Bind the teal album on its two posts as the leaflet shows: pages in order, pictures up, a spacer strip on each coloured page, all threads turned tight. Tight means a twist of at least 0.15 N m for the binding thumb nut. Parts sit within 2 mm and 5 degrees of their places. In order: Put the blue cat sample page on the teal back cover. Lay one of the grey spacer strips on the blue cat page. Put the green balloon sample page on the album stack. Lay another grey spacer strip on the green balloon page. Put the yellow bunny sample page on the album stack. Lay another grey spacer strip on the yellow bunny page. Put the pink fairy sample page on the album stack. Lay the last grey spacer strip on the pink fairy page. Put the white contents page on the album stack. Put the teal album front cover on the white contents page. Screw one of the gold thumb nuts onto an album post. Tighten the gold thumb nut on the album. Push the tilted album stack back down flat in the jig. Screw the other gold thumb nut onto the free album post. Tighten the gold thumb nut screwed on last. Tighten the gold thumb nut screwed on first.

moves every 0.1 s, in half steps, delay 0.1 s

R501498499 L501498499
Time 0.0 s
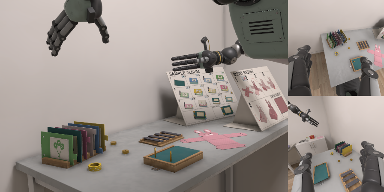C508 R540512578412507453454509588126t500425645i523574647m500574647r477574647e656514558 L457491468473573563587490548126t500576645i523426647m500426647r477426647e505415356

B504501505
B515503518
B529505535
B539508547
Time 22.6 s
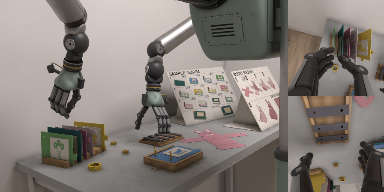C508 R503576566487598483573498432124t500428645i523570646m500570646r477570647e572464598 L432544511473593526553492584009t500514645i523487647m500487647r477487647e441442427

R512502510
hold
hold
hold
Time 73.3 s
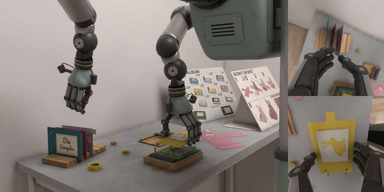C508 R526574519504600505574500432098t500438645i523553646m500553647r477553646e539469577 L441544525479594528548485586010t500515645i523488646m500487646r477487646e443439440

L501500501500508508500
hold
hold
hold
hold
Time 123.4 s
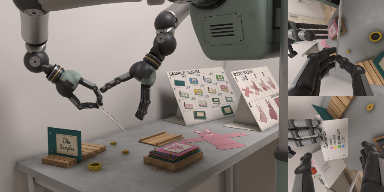C508 R480539506438576482573564521126t500424645i523574647m500574647r477574646e547452584 L459539514576562521440579484000t500508644i523493646m500494646r477494646e439465435

hold
L506494503
hold
hold
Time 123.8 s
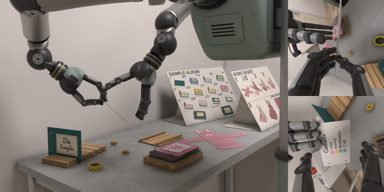C508 R480539506438576482573565521126t500424645i523574647m500574647r477574646e547452584 L461537514576562521441579483000t500508644i523493646m500494646r477494646e439465434

hold
hold
hold
hold
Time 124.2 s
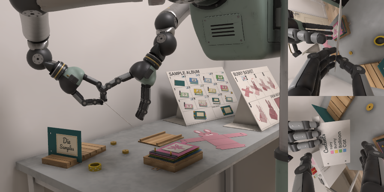C508 R480539506438576482573565521126t500424645i523574647m500574647r477574646e547452584 L461537514576562521441579483000t500508644i523493646m500494646r477494646e439465434

hold
hold
L506498500
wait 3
R492512497500500506500t500504500i500496500m500496500r500496500
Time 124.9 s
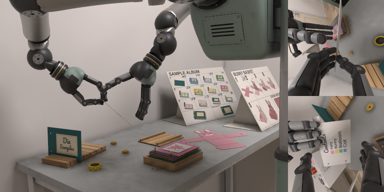C508 R480539506438576482573565521126t500424645i523574647m500574647r477574646e547452584 L461537514576562521441579483000t500508644i523493646m500494646r477494646e439465434

R480526494498498510500t500507500i500493500m500493500r500492500
R479530495500496511500t500510499i500490500m500490499r500490500
R485524498500498511500t500510499i500490500m500490499r500489500
R492514497498498507500t500509499i500489500m500490499r500489500
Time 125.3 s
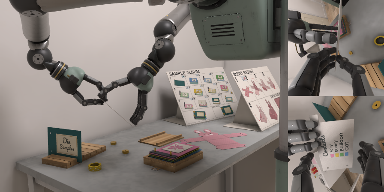C508 R475544505434572481569569522114t500433645i523565647m500565647r477564647e547460585 L461537514576562521441579483000t500508644i523493646m500494646r477494646e439465434

R497504497t500508500i500489500m500490500r500489500
Rt500506500i500490500m500495500r500495500
Rt500503500i500496500m500494500r500499500
R503498500t500498500i500500501m500499500r500498500
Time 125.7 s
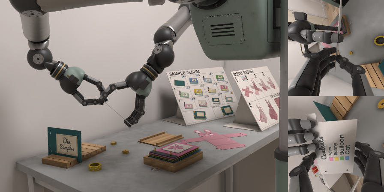C508 R474545505432571480567571522099t500439645i523555647m500556646r477556646e548462585 L461537514576562521441579483000t500508644i523493646m500494646r477494646e439465434

Rt500502502i500498501m500497501r500496501
Rt500507503i500496501m500496501r500494501
Rt500509502i500495500
Rt500511501i500493500m500493500r500493500
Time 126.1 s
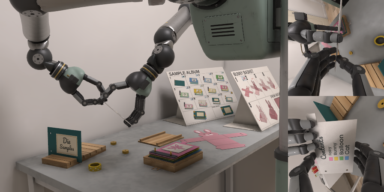C508 R474545505432571480567571522098t500438646i523555647m500555647r477554647e548462585 L461537514576562521441579483000t500508644i523494646m500494646r477494646e439465434

hold
Ri500493500r500492500 Lt500488494i500505497m500507497r500506497
Rr500493500 Lt500496498i500502499m500502499r500502499
Lt500501500i500499500m500499500r500499500
hold
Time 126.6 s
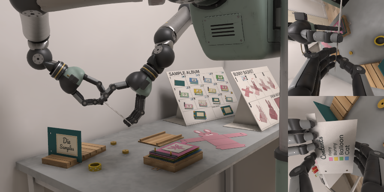C508 R474545505432571480567571522097t500439646i523553647m500553646r477553646e548462585 L461537514576562521441579483000t500509645i523493646m500493647r477493646e439465434

R503498500 L503498500t500501500i500499500m500499500r500499500
L494490497i500499500m500499500r500499500e498486510
R506500500500502500500 L482482495501502501500t500503500i500497500m500497500r500497500e501468516
R515504502497506494500 L469480493511514512500t500504500i500496500m500496500r500496500e503454524
R527508505496512487500 L462482494520530522500
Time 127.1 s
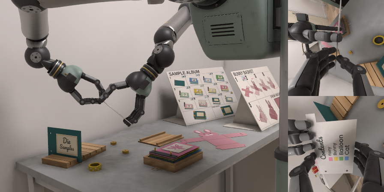C508 R475546505433571481568570521097t500438645i523553647m500553646r477553646e548462585 L458534514576562520439578486003t500511645i523491646m500491647r477490646e439459436

R548516513492522477500 L467494500529542531500
R570524519490534466500e485484487 L480508505534550537500
R587530526489544456500e479482484 L486514505537556539500i500499500m500499500r500499500
R598536526488548449500e482486487 L484514504537558539500
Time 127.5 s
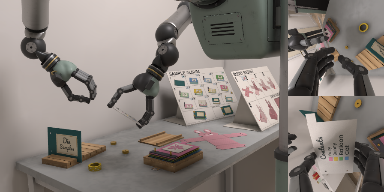C508 R487551508445583487583555501097t500438645i523553647m500553646r477553646e545459583 L451535514564575513424560526009t500514645i523488646m500488647r477488647e441449441

R604540529490554449500e481490485 L484514507533562538500
R602540530497558450500 L486514508526564533500
R602540530502560452500 L486514508523566533500
R601544529506560454500 L487516507520568533500
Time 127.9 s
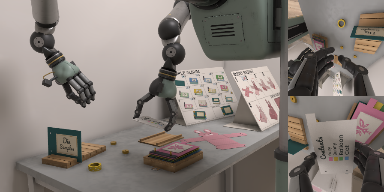C508 R509560514476597498590521461097t500438645i523553647m500553646r477553646e541459580 L446539515547588506436529572009t500514645i523487646m500487647r477487647e444442446

R581550523506548462500 L486514505519568532500e509488524
R560554515504534472500 L486514505516568532500e505502520
R535546508503520483500 L486516505510570529500e508504529
R514532503 L486516505506574527500e513498537
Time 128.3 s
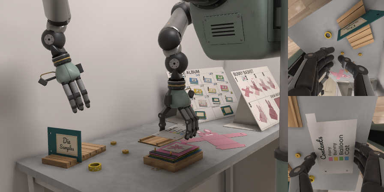C508 R525570519500600504577503436097t500438645i523553647m500553646r477553646e540465578 L443542516528596501472508596009t500514645i523487646m500487647r477487647e445440450

R506516500 L486516508500574527500e514504542
L487518507499572525500e511512539
L488530505498564521500e508518529
R501500499 L489540502498554518500e503528524
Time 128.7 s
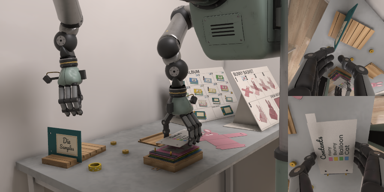C508 R526574519503600505574501433097t500438645i523553647m500553646r477553646e539468577 L438547518507600493526505596009t500514645i523487646m500487647r477487647e447441457

L494540500498532513500e498536513
L500532500500512506500
L501518499
hold
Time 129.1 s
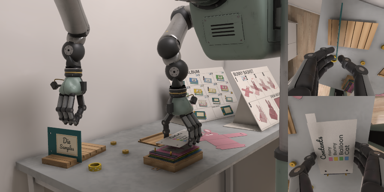C508 R526575519503600505575501433097t500438645i523553647m500553646r477553646e539469577 L436556518496600492550509586009t500514645i523487646m500487647r477487647e447447460

hold
hold
hold
hold
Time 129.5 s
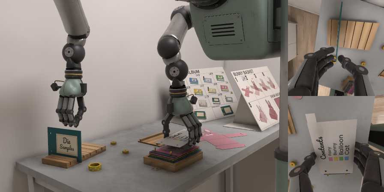C508 R526574519503600505575501433097t500438645i523553647m500553646r477553646e539468577 L436556518495600492550509586009t500514645i523487646m500487647r477487647e447447460

hold
hold
hold
L501498499
hold
hold
hold
L503498497
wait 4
R495500491 L501504501
R487500480 L501510501
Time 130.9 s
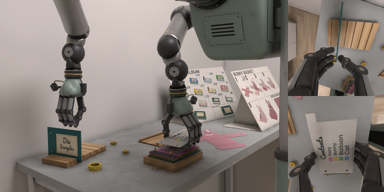C508 R526574519503600505574501433097t500438645i523553647m500553646r477553646e539469577 L436556518495600492550509586009t500514645i523487646m500487647r477487647e447447460

R481502474501502501500 L501520499500502500500
R480502472 L500524497
R485502478 L500522497
R492500486503500500500 L501516499501500501500
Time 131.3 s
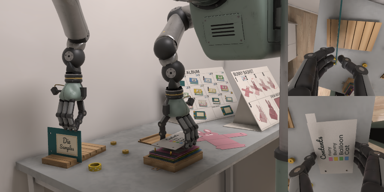C508 R522575514502600505574502433097t500438645i523553647m500553646r477553646e534470572 L436561518496600492550509586009t500514645i523487646m500487647r477487647e447450461

R496502493 L503510500
R500504497 L503506500
L503502500
hold
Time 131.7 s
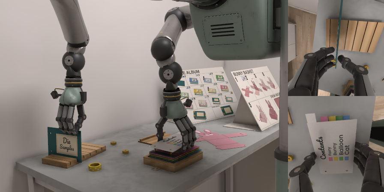C508 R520576513502600507574503433097t500438645i523553647m500553646r477553646e533471570 L436563518495600492550509586009t500514645i523487646m500487647r477487647e447452461

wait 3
R503500500
R503500500499500501500
R503502500
R503504500
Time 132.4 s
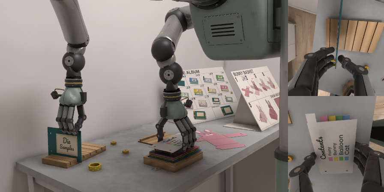C508 R521576513502600506574503433097t500438645i523553647m500553646r477553646e533471570 L436563518495600493550509586009t500514645i523487646m500487647r477487647e447452461

R503504500
R503504500
R501504499
R501506499
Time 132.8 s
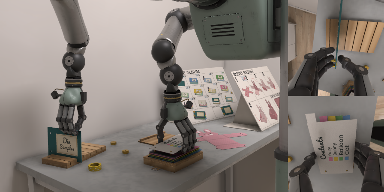C508 R521578513502600506574503433097t500438645i523553647m500553646r477553646e533472570 L436563518495600493550509586009t500514645i523487646m500487647r477487647e447452461

R501506499
R503506500
hold
hold
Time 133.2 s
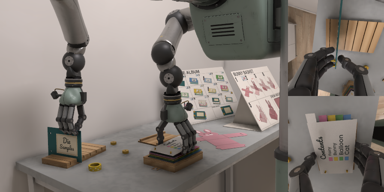C508 R521579513502600506574503433097t500438645i523553647m500553646r477553646e534473570 L436563518495600493550509586009t500514645i523487646m500487647r477487647e447452461

R501498499
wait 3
R503500500t500505500i500497500m500498500r500497500
Rt500501500i500500501m500500501r500500501
Rt500499500i500501500m500501500r500501500
Ri500501500m500501500r500501500
R501500499t500499501i500501500m500501500r500501500
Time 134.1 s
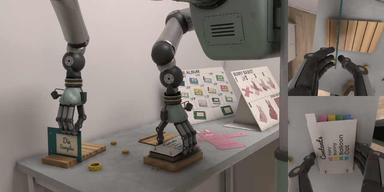C508 R521579513502600506574503433100t500436645i523554647m500554647r477554646e534473570 L436563518495600493550509586009t500514645i523487646m500487647r477487647e447452461

R501498499
R503486500t500496500i500505500m500505500r500505500
R503474500t500494500i500509500m500509500r500510500
R503470500t500493499i500512500m500512500r500512500
R501472501t500493500i500511500m500511500r500511500
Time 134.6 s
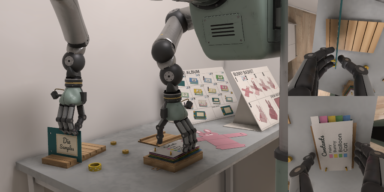C508 R521576513502600506574503433111t500432645i523561647m500561647r477561647e534470571 L436563518495600493550509586009t500514645i523487646m500487647r477487647e447452461

R500482500t500496500
R501494499t500499500
hold
hold
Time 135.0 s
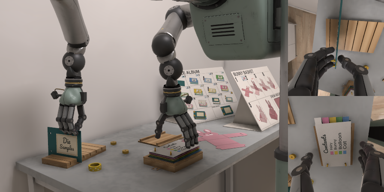C508 R521573513502600506574503433124t500428645i523570647m500570647r477570647e534469571 L436563518495600493550509586009t500514645i523487646m500487647r477487647e447452461

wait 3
R501496499501500501500t500496500i500504500m500504500r500504500 Lt500497500i500503500m500504500r500503500
R499494499500498503500 Lt500495500i500504500m500505500r500505500
R493490498498494504500 Li500504500m500505500
R490486498500490506500i500501500 Lt500495500i500504500m500506500r500505500
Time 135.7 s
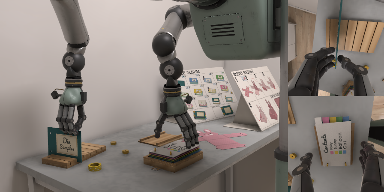C508 R520572513501600506575504434126t500425645i523574647m500574647r477574646e534468571 L436563518495600493550509586004t500512645i523490646m500490647r477490647e447452461

R489482497500488508500 Lt500495500i500504500r500505500
R486478497498486510500e504478507 Lt500500499i500505500m500501500
R480474496498482513500e505474509 L501486499t500496498i500501499m500503498r500502499
R477470496498478515500 L503472500t500489495i500503498m500506497r500505497
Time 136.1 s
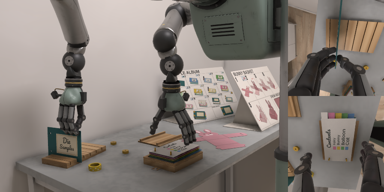C508 R517569512495600505580507440126t500424645i523574647m500574647r477574647e534465572 L436563518495600493550509586000t500510646i523492647m500493648r477493647e447451461

R473466495498474515500 L504444502t500482491i500506496m500509496r500507496
R472464493498474518500 L504420499t500482491i500507497r500508496
R470462495496474520500 L504400502i500508497m500509496
R470460495498472518500 L507388502499498499500m500510496
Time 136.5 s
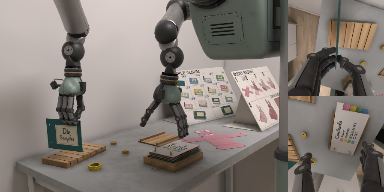C508 R510562511482598502588517455126t500424645i523574647m500574647r477574647e536460574 L436552518495600493550509586000t500509645i523492646m500493647r477494646e447445459

R469460496499472520500 L515388502500486494500i500509496
R470462495499472520500 L525400507502472490500e516448493
R468462495501474521500 L537440507499454484500e513470502
R469462493504474521500 L545478507499438479500e500500500
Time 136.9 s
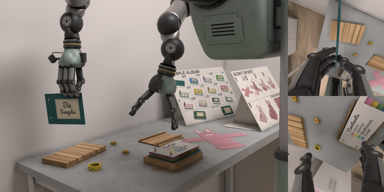C508 R503553510468595496592530475126t500424645i523574647m500574647r477574647e540455578 L439529519500600493541506591000t500509645i523493646m500493647r477494646e449432455

R469462493505474523500 L545500507502432476500e492512491
R468462495505474523500 L539502507502430476500e485522481
R469462493506474521500 L532500505498430474500e482534481
R471462492506476521500 L527502505492432474500
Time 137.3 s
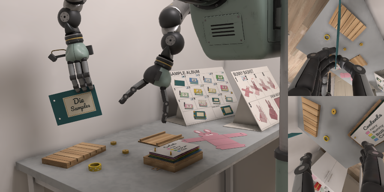C508 R495545509454588491589545495126t500424645i523574647m500574647r477574647e544452581 L448526521519598498493503600000t500509645i523493646m500493647r477494646e448433451

R470462495505476523500 L521504505488434473500e489534497
R470464498505476523500 L517506503484436471500e492526497
R472474496505480520500 L511510500483438470500e490534495
R475484493505484514500 L506512495481438468500e486544485
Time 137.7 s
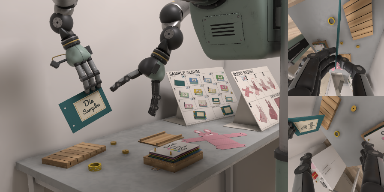C508 R488536508442580485579559513126t500424645i523574647m500574647r477574647e549451585 L453527522539592504447519583000t500509645i523493646m500493647r477494646e445440449

R476500492503490509500 L503518489478438468500
R481514491 L502524485474440467500e492542491
R486516494 L502528482469444466500e493538498
R490514495 L504532480466448466500e496546504
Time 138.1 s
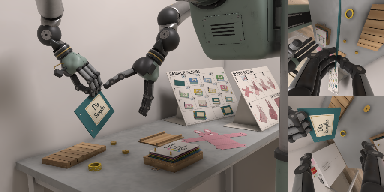C508 R482536507438577482574564521126t500424645i523574647m500574647r477574647e549454586 L454531521557581512424547546000t500509645i523493646m500493647r477494646e442449444

R496510496 L507538475466448463500e497548494
R499504499 L508536471466450463500e495548486
L519518474471460469500e494542476
L532496481480470478500
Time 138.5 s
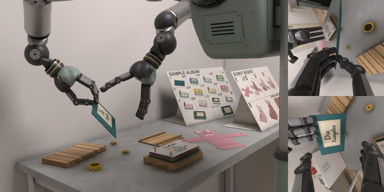C508 R480539506438577482574564521126t500424645i523574647m500574647r477574647e548456585 L454539516572567517432573500000t500509645i523493646m500493647r477494646e440459442

L531480493489484488500
L525478501
L515484505500500500500
hold
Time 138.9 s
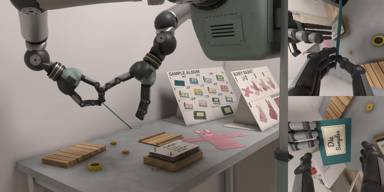C508 R480539506438577482574564521126t500424645i523574647m500574647r477574647e548456585 L460536514576561521441579484000t500509645i523493646m500493647r477494646e439463434

hold
R501498499
hold
hold
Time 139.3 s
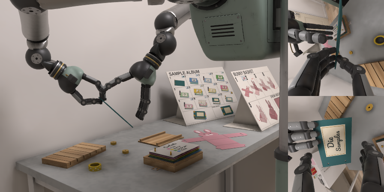C508 R480539506438577482574564521126t500424645i523574647m500574647r477574647e548456585 L460536514576561521441579484000t500509645i523493646m500493647r477494646e439463434

hold
hold
hold
R494510497498500504500e503514503
R487520495498498510500e508534509
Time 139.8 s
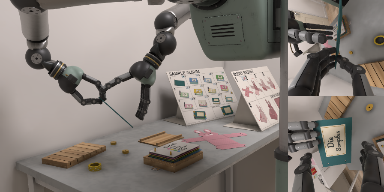C508 R479540506437576482573565521126t500424645i523574647m500574647r477574647e548457585 L460536514576561521441579484000t500509645i523493646m500493647r477494646e439463434

R485526495498498513500e511544512
R483526497495498513500e517544509
R489518497497498511500
R496512498
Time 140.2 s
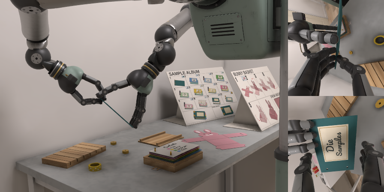C508 R475545505432570480567571521126t500424645i523574647m500574647r477574647e550466587 L460536514576561521441579484000t500509645i523493646m500493647r477494646e439463434

R499504499500500503500
hold
hold
hold
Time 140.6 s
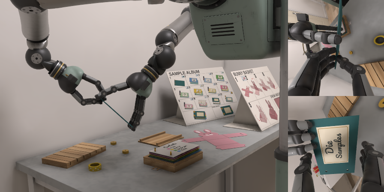C508 R474546505431569480566572521126t500424645i523574647m500574647r477574647e550467587 L460536514576561521441579484000t500509645i523493646m500493647r477494646e439463434

Rt500504500i500496500m500497500r500496500
Rt500507500i500493500m500493500r500493500
Rt500510500i500490500m500490500r500490500
Rt500510500i500490500m500490500r500490500
Rt500509500i500490500m500490500r500490500
